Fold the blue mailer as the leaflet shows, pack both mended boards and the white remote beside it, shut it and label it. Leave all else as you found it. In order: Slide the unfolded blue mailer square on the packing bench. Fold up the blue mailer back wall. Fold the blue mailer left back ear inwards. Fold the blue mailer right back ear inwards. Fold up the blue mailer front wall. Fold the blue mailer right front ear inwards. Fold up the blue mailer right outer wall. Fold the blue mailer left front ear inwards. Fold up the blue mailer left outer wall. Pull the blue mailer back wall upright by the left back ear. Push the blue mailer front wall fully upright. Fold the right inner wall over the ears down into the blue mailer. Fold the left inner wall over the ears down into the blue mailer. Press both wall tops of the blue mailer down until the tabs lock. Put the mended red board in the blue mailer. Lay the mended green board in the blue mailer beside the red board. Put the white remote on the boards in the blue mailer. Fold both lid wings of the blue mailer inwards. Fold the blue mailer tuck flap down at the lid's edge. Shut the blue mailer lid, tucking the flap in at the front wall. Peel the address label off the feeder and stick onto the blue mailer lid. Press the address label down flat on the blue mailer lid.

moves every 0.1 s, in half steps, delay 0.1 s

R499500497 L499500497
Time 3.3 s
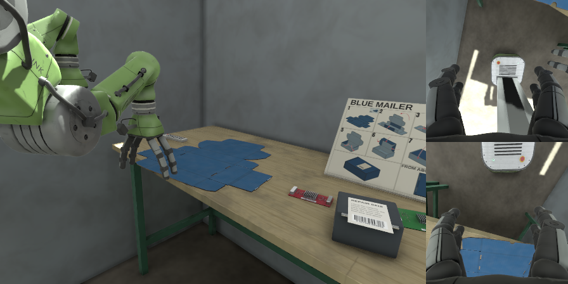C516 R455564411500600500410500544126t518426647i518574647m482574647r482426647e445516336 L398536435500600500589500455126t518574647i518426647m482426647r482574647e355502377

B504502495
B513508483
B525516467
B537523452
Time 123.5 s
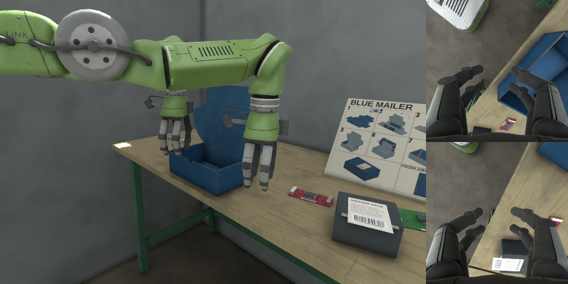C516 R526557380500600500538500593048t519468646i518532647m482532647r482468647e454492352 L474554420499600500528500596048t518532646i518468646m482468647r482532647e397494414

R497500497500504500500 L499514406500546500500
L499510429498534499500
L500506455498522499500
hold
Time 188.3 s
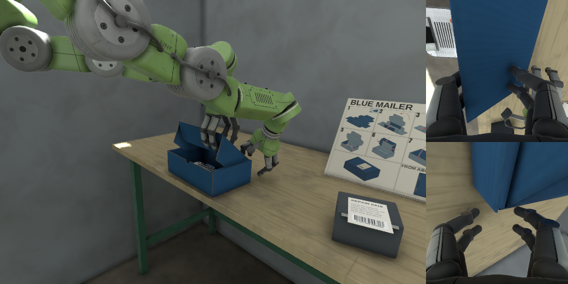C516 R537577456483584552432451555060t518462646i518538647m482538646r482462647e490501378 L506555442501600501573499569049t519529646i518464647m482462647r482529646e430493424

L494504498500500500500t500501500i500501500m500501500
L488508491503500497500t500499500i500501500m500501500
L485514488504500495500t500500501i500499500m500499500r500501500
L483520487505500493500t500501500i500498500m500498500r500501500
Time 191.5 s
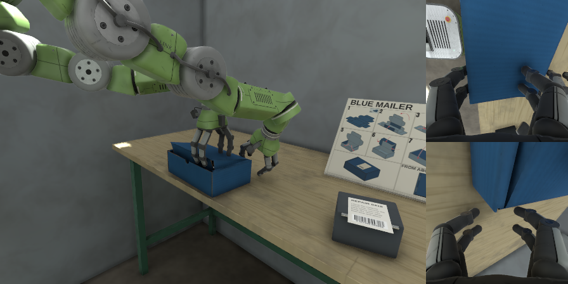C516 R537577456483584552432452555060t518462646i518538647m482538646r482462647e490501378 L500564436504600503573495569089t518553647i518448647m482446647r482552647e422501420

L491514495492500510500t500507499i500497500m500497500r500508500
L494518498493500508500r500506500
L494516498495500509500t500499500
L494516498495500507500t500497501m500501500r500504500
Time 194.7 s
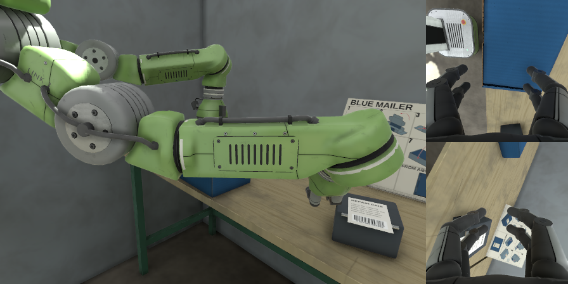C516 R556554370525551582500415553036t518474646i518526647m482526646r482475647e465515333 L498557434495600496573506568105t518560647i518440646m482440647r482560646e425495421

R549546401515532510500
R545544412514528509500
R536536432511524506500
R526524452505518504500
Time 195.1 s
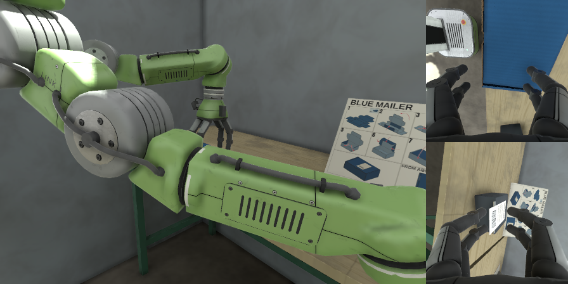C516 R567563350538543581517410540036t518474646i518526647m482526646r482475647e472516325 L498557434495600496573506568105t518560647i518440646m482440647r482560646e425495421

R513512475
R503502492500504500500
hold
hold
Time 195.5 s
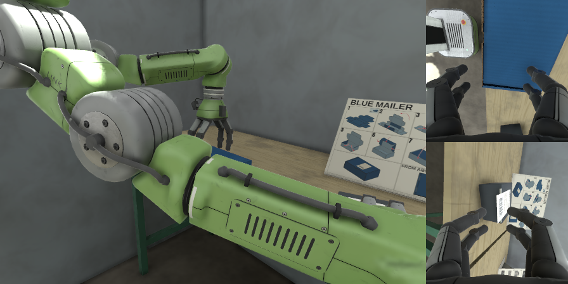C516 R570566345543542580520409537036t518474646i518526647m482526646r482475647e474516323 L498557434495600496573506568105t518560647i518440646m482440647r482560646e425495421

hold
hold
R497500501 L498496499
R499500502
L496496500
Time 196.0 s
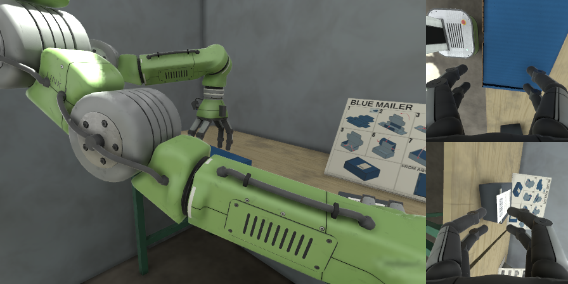C516 R570566345543542580520409537036t518474646i518526647m482526646r482475647e474516323 L498557434495600496573506568105t518560647i518440646m482440647r482560646e425495421

hold
hold
hold
R503512510t500504500i500495500m500496500r500505500
R508524520500498500500
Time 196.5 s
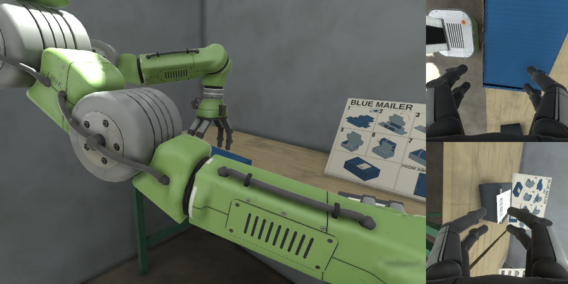C516 R570566346543542580520409537036t518474646i518526647m482526646r482475647e474516323 L498556434495600496573506568105t518560647i518440646m482440647r482560646e425494421

R512524526t500504500m500496500r500505500
R513514528t500504500i500495500m500496500r500505500
R511504528t500504500m500496500r500503500
R509496527t500506498i500490497m500490497r500510497
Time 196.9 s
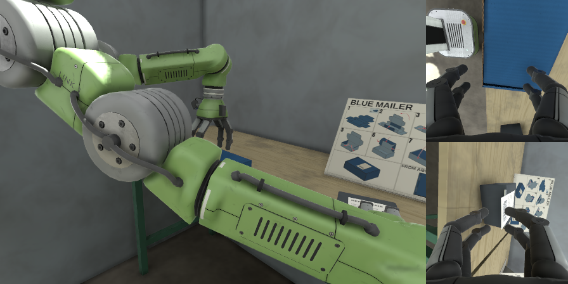C516 R573571350542542580520409537026t518479646i518521647m482521646r482480647e478516324 L498557434495600496573506568105t518560647i518440646m482440647r482560646e425494421

R510494525t500501500i500499500m500499500r500501500
R510494525t500504499i500492498m500493498r500508498
R505496515t500510497i500485494m500486495r500515494
Rt500500501i500499500m500499500r500501500
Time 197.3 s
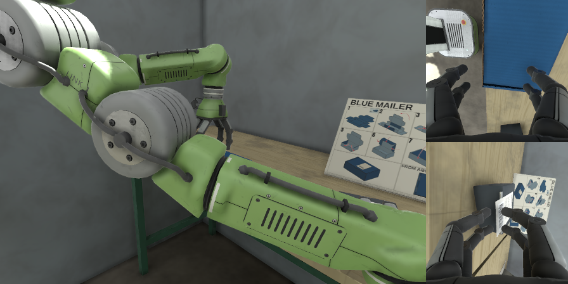C516 R576570356542542580520409537017t518483646i518515646m482516645r482485646e479516325 L498556434495600496573506568105t518560647i518440646m482440647r482560646e425494421

R497498501t500496501i500507502m500506502r500492502
Rt500493503i500512504m500511504r500488504
Ri500507502m500506502r500490503
Rr500496501
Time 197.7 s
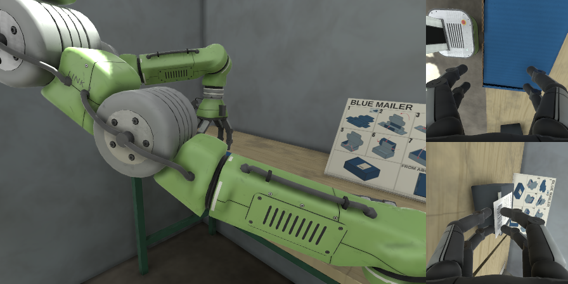C516 R576570356542542580520409537017t518483646i518515646m482516646r482485646e480516326 L498556434495600496573506568105t518560647i518440646m482440647r482560646e425494421

Rt500505500i500496500m500495500r500505500 L496498511t500493500i500506500m500505500r500493500
Rr500506500 L493498530497502497500t500488500i500512500m500511500r500488500e496510516
R498496499t500506500i500495500e505494498 L488496555495502492500t500488500i500512500m500512500r500487500
Rt500505500i500495500m500495500r500505500 L482496578492502488500i500512500m500511500r500487500
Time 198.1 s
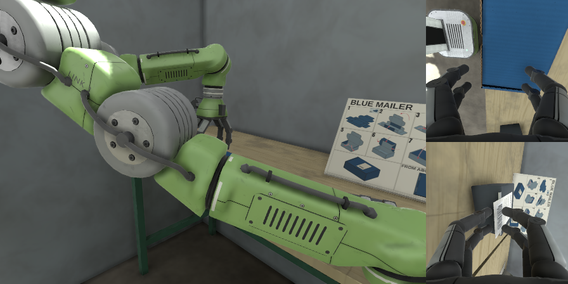C516 R576570357542542580520409537014t518485647i518516646m482515647r482484647e479516326 L498556437496600495573506568094t518554647i518445646m482444647r482554646e425495423

Rt500505500i500495500m500495500r500506500 L479492597488502485500t500496499i500512500m500512499r500487500
Rt500505500i500495500m500495500 L476496611487504482500t500497499i500512500m500512500r500487500
Rt500505500i500495500m500495500r500506500 L479492614489504483500t500495500i500512500m500512500r500489500
Rt500505500i500495500m500495500r500506500 L480492606491504484500t500493500i500505500m500505500r500495500
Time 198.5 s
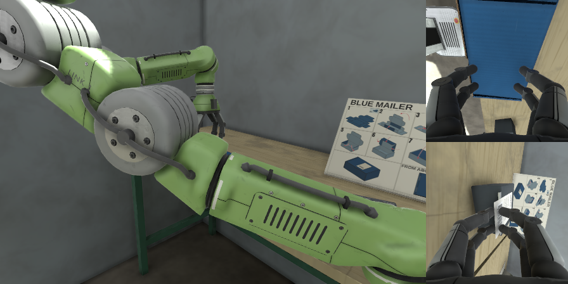C516 R576570357542542580520409537003t518491647i518510646m482510647r482490647e480515326 L495556456506599487575504566071t518546646i518459646m482459646r482539646e420497432

R496498499t500502500i500499500m500497500r500502500 L483494587492502486500t500491500i500505500m500505500r500496500
Rt500504498i500494497m500494497r500506497 L484496567493502489500t500497500i500501500m500501500r500499500
R497494501503500499500t500508496i500488494m500488494r500511494 L489496541496502492500t500497500i500508499m500508499r500492499
R499486502506500496500t500510494i500485492m500485492r500515492 L494498517t500498500i500502500m500502500r500499500
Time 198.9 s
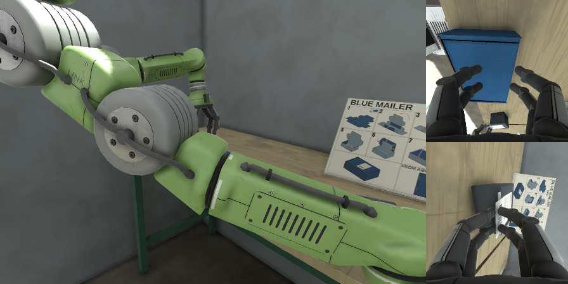C516 R576570356542542580520409537000t518494647i518509647m482508647r482493647e480515325 L492554475515597481577501564056t518538646i518466647m482465646r482533646e419496443

R499480502508500495500i500486493 Lt500495500m500502500
R500476504508500495500r500513493 L498498499t500495500
R500470506508500495500 Lt500499500i500502500m500502500r500498500
R503466510t500508496r500512494 Lt500495500i500508499m500509499r500492499
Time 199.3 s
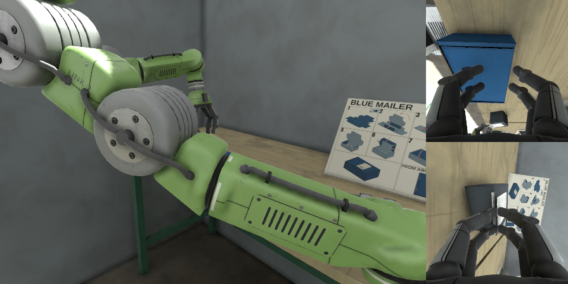C516 R576567357543537582517407533000t518495646i518507646m482507646r482495646e480516325 L492554477516597480577500564050t518534646i518469646m482468646r482531646e418496444

R504466512503500499500 Lt500499500i500499500m500499500r500501500
R504462512
R503456514500500500500 Lr500505501
R503450514497500503500
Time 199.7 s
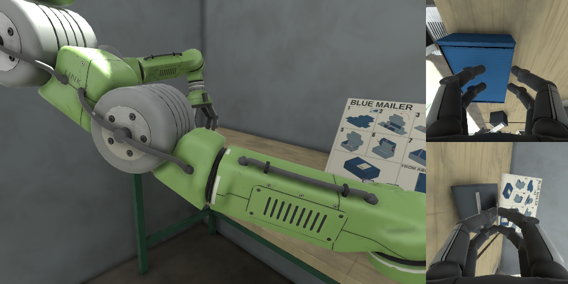C516 R578560359544535583516406531000t518495646i518507646m482507646r482495646e479515326 L492554477516597480577500564046t518532647i518470646m482470646r482530646e418496444

R504442512490500505500
R504434512484500509500
R498432523481498512500
R488436538480498514500
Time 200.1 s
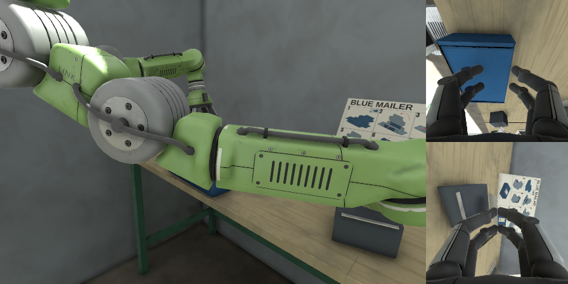C516 R579549362543542580520409537000t518495646i518507646m482507646r482495646e477512328 L492554477516597480577500564049t518532647i518468646m482468646r482532647e418496444

R473450562480500518500
R457462587482500521500
R446468606481500523500
R436472615480500525500
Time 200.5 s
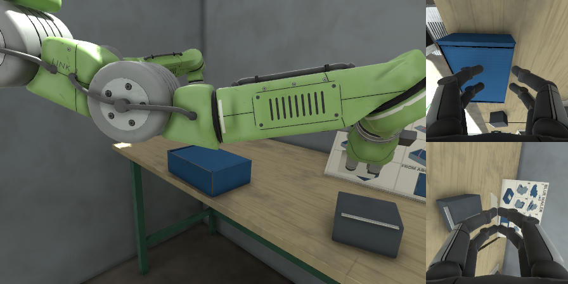C516 R574539374536558573531419549000t518495646i518507646m482507646r482495646e474508334 L492554477516597480577500564049t518532647i518468646m482468646r482532647e419496444

R429474617480504525500
R421480616477506521500
R414486611477508515500
R409490607479510511500m500486493r500511495
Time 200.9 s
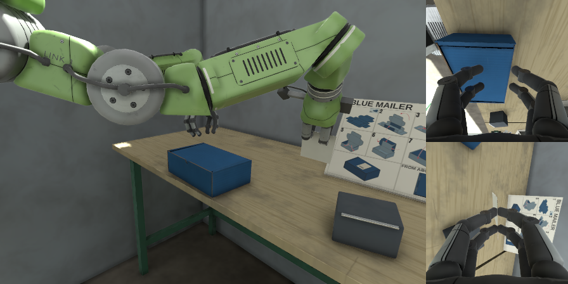C516 R560534398527574562545433560000t518495646i518507646m482507646r482495646e469504343 L492554477516597480577500564049t518532647i518468646m482468646r482532647e419496444

R402492602481512506500
R396496596483516500500
R389498591488518493500
R385502585493518489500
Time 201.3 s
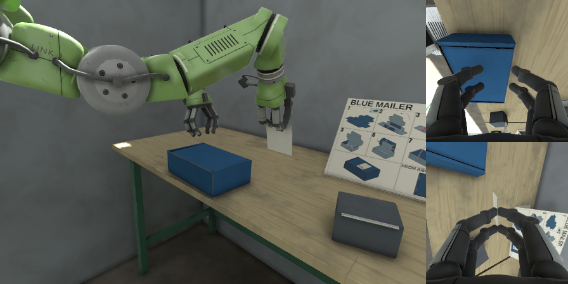C516 R540533419530583547553445564000t518495646i518507646m482507646r482495646e459503350 L492554477516597480577500564049t518532647i518468646m482468646r482532647e418496444

R382506578501518485500
R379514573508516479500
R381522563515514478500
R386528554522512480500
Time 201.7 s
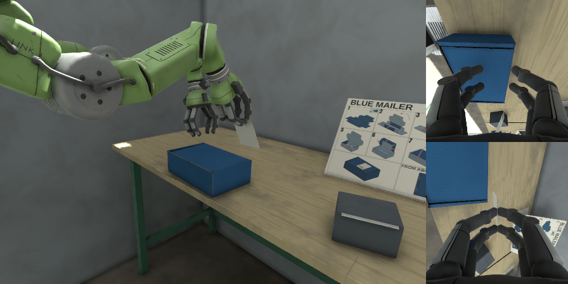C516 R516535436545579541555439557000t518495646i518507646m482507646r482495646e446506348 L491554477516597480577500564049t518532647i518468646m482468646r482532647e419496444

R403530543523510483500
R425524530520506486500
R453516519514502490500
R478506507
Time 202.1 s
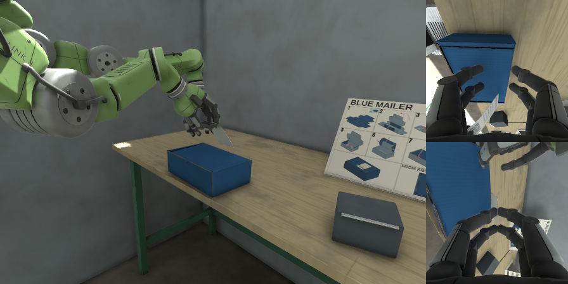C516 R496540445557566548550425544000t518495646i518507646m482507646r482495646e440511342 L491554477516597480577500564049t518532647i518468646m482468646r482532647e419496444

hold
hold
hold
hold
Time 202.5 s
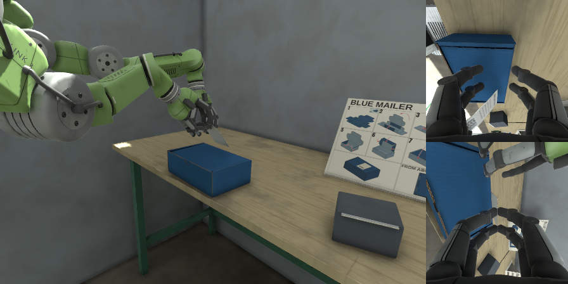C516 R494541447559564550549423541000t518495646i518507646m482507646r482495646e440512341 L491554477516597480577500564049t518532647i518468646m482468646r482532647e419496444

R501500498
R501500496
hold
R499498497500502500500
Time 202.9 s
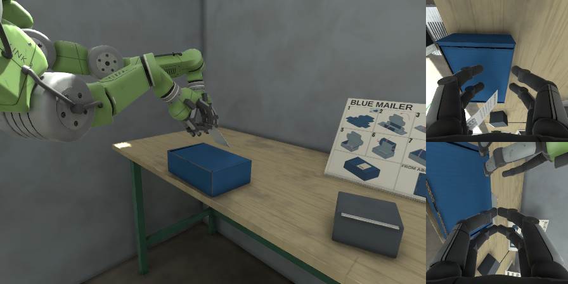C516 R494541446558564550549423541000t518495646i518507646m482507646r482495646e440512341 L491554477516597480577500564049t518532647i518468646m482468646r482532647e419496444

hold
hold
R501516503498500499500 Lt500497500i500502500m500502500r500497500
R504534506 Lt500492500i500508500m500508500r500491500
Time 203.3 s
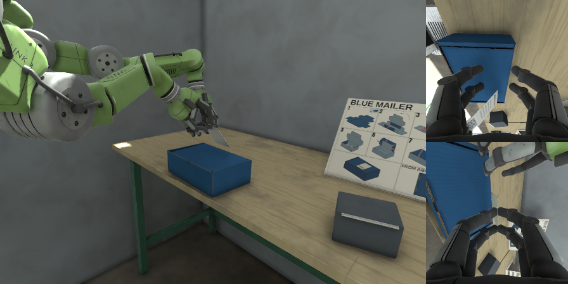C516 R494541446559564549549423541000t518495646i518507646m482507646r482495646e440512341 L491554477516597480577500564049t518532647i518468646m482468646r482532647e419496444

R504544506498500499500 Lt500488500i500512500m500512500r500488500
R500542504499500497500t500507497i500486493m500485492r500510496 L500500496t500488500i500512500m500511500r500488500
R492538497500500496500 L511502481t500488500i500512500m500511500r500488500
R486532491502500494500 L527506461t500495500i500505500m500505500r500498499
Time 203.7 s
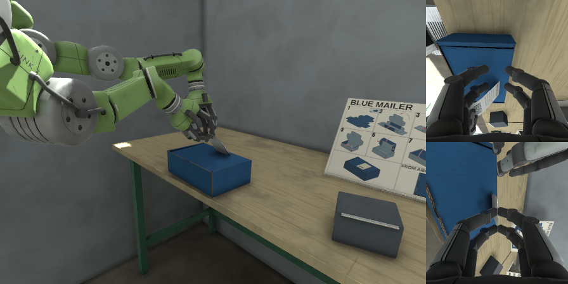C516 R495550448560564548548423542000t518495646i518507646m482506646r482495646e440514342 L492555477516597480577500564025t518520647i518479646m482479646r482520647e419496444

R486528486504500495500 L545510442t500496499i500506499m500506499r500493498
R486528486 L556512429t500498500i500502500m500501500r500497500
R487526489503500499500 L560512424t500497500i500504500m500504500
R489526490503500499500 L556514429m500503501r500497501
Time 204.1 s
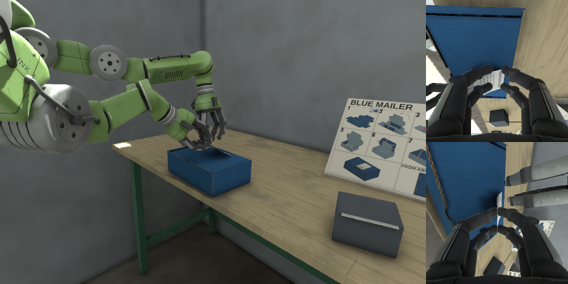C516 R492556446561561549546421541000t518495646i518507646m482506646r482495646e439516339 L502557464516597480577500564013t518514646i518485646m482484646r482514646e423496440

R491524490 L542518445t500499500i500501500m500501500r500499500
R490522492 L523524462t500495498i500507497m500506497r500492497
L507526481t500499500i500501500m500502500r500499500
L498526493t500497499i500504499m500505499r500495499
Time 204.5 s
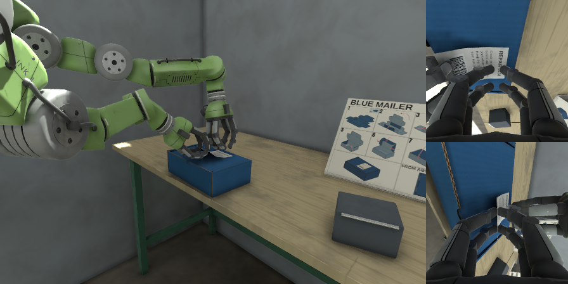C516 R491561444562561550546421540000t518495646i518507646m482506646r482495646e439518337 L510562454516597480577501564006t518511646i518489645m482488645r482510645e429495436

R497498501 L494522498t500495498i500507497m500508497r500492497
R498500499 L496516499t500501501i500499501m500499501r500502501
L496512499t500503502
Lt500506503
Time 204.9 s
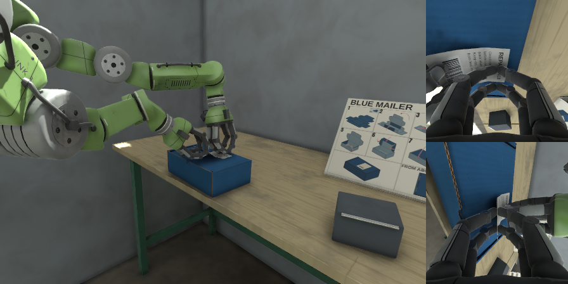C516 R491561444562561550546421540000t518495646i518507646m482506646r482495646e439518337 L510565454517597481577500564000t518507644i518492645m482491645r482508645e429497435

Lt500507503i500495502
Lt500508503i500495502
Rt500496499i500503500m500503500r500497500 Lt501509504i500494503
Lt501510504i500493503
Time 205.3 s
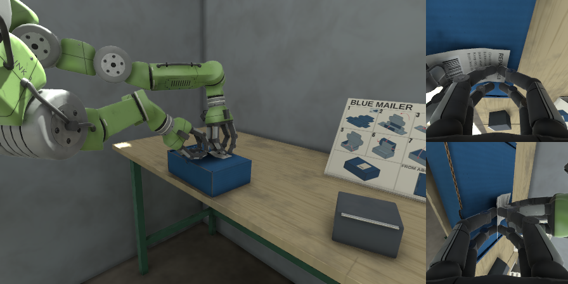C516 R491561444562561550546421540000t518495646i518507646m482506646r482494646e439518337 L510565454517597481577499564000t518507644i518492645m482488647r482512647e429497435

Lt501511504i500492503
Rt500496499i500503500m500503500r500497500 Lt500512504i500492503
Rt500496499i500503499 Lt500512505i500492503
Rt500496499m500503499r500497499 Lt500512505i500492503
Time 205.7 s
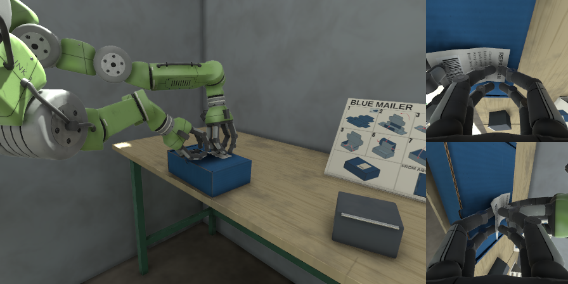C516 R491561444562561550546421540005t518489645i518510645m482509645r482491646e439518337 L510565454517597481577499564003t519509645i518490646m482488647r482512647e429497435

Rt501496499i500503499 Lt500512505i500492503
Lt500512505i500492503
Lt500513504
hold
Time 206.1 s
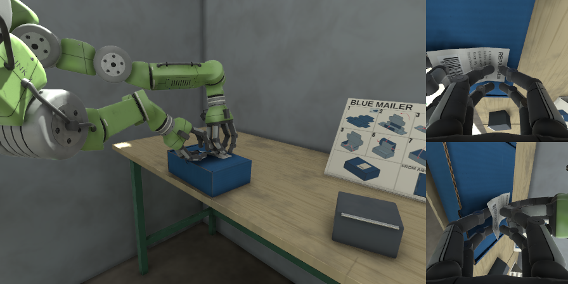C516 R491561444562561550546420540012t519485645i518513644m482512645r482488645e439518337 L510564454517597481577499564007t518510646i518487647m482488647r482512647e429497435

Rt499496503i500505501m500505501r500494502
Rt499497503 Lt500512504
Rt498498502i500505501r500494502
Rt498500501i500504501m500505501r500494501 Lt501512504i500494502
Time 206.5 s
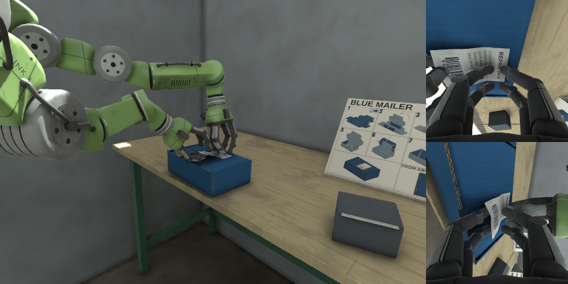C516 R491561444562561550546420540020t518481647i518516645m482515645r482484647e439518337 L510564454517597481577499564009t518512646i518487647m482488647r482512647e429497435

Rt499502500 Li500495502
R499500502t500503499r500496500
R501500503t502504498m500501500
Rt503501498r500497499 Li500496502
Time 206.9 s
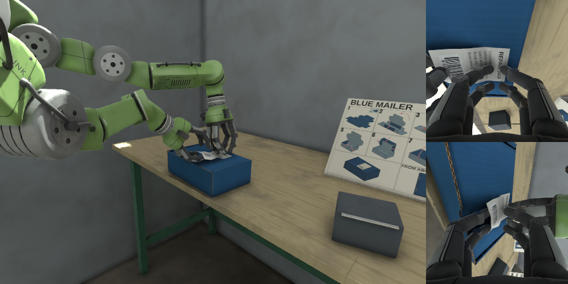C516 R490561444562561550546420540020t517483647i518519646m482519646r482479648e439518337 L510564454517597481577499564010t519512647i518487647m482488647r482512647e429497435

hold
Rt502498499 Lt500511504
Rt501498499r500499500
R493500495t500498500r500501501 Lt500510503i500497501
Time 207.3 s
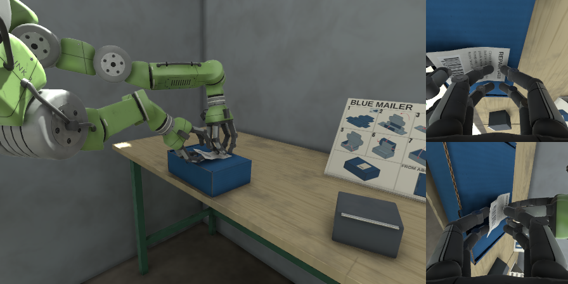C516 R491561444562561550546421540021t520482645i518519646m482519646r482478647e439518337 L510564454517597481577499564010t519512647i518487647m482488647r482512647e429497435

R483500487t498499501r500503501
R473500480t497501502 Li500498501
R467498473t497503501r500503500
R464492470t498504500r500500499 L493514495498500499500t500506502i500503500
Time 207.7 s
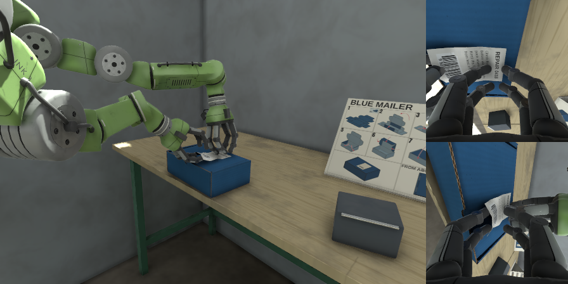C516 R488561443562560550545420540022t517481647i518519646m482519646r482481648e439518335 L510564454516597481577500564018t518515648i518481648m482488647r482512647e429497435

R464488465t500503499r500498499 Lt500504502i500505500
R469476463t501499499i500501500m500501500 Li500505500
R475460457t502496500i500501501 Lt500501501i500504499
R478448451m500502501e502490449 Lt500500501i500504499
